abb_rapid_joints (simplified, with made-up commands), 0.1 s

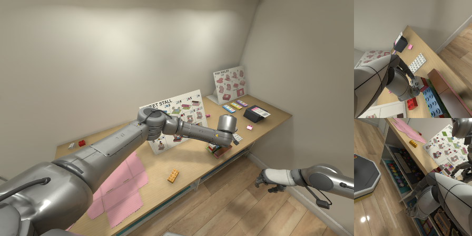R joints 32 89 -66 124 98 -29 -45, 433 -366 8, 0 -1 -100, 30 95 -1, 22, tips 14 24 134, 17 77 136, 7 47 80, -11 43 71. L joints 77 8 -89 75 37 -56 50, 682 -197 70, 22 20 -96, -69 73 -1, 14, tips 15 -29 134, 17 -70 135, 7 -49 68, -11 -47 60. Torso joints 715. Base. Head 9 40. Camera 139 11 643, 76 13 -64, 16 -99 0
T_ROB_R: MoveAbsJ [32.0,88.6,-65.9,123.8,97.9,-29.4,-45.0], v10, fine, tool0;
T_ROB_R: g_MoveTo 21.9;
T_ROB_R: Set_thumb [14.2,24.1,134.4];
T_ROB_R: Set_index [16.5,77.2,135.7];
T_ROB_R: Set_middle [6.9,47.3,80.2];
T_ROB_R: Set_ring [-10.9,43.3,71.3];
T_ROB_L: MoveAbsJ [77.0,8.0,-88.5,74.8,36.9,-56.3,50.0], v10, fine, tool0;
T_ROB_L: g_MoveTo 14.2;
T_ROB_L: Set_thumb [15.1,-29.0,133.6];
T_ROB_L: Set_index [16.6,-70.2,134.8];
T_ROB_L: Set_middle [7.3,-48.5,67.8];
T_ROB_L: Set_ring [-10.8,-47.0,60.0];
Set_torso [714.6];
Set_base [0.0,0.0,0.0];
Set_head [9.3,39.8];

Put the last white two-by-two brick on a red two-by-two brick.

T_ROB_R: g_MoveTo 21.8;
T_ROB_R: Set_thumb [14.3,23.6,134.2];
T_ROB_R: Set_index [16.4,77.6,135.6];
T_ROB_R: Set_middle [6.9,47.4,80.4];
T_ROB_R: Set_ring [-10.9,43.3,71.5];
T_ROB_L: MoveAbsJ [77.0,8.1,-88.5,74.7,36.9,-56.1,49.8], v20, fine, tool0;
T_ROB_L: g_MoveTo 0.5;
T_ROB_L: Set_thumb [17.9,-56.5,123.9];
T_ROB_L: Set_index [21.3,-43.2,123.9];
T_ROB_L: Set_middle [7.3,-47.9,68.0];
T_ROB_L: Set_ring [-10.8,-46.4,60.4];
Set_base [0.0,-0.1,0.0];
